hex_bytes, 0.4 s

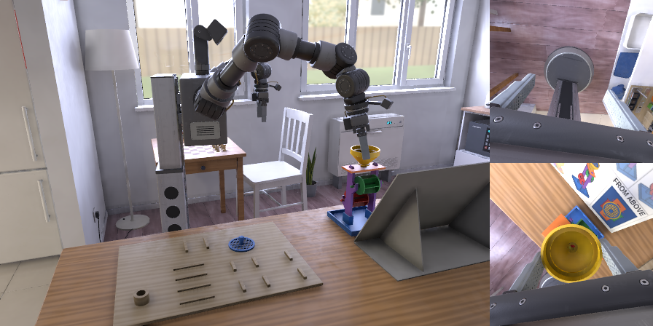R 359 298 1036, 24 97 -3, -25 3 -97, 85. L 72 297 1639, 0 100 0, 13 0 -99, 110. Base. Camera 1384, -1 30 95, 100 2 0

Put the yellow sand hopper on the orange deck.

7E77F38687BE8117F45DB800800800800800800000800800800
